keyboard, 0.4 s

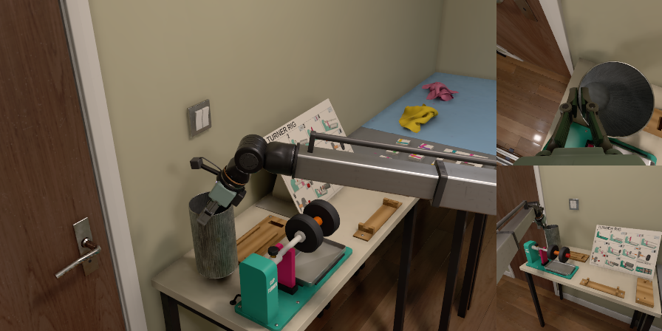R -143 688 1093, -55 82 16, 24 -2 97, 6. Camera 915, -2 45 89, 100 5 0

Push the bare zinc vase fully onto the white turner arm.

> d71 r19 w44 i9 q2 l4 x6
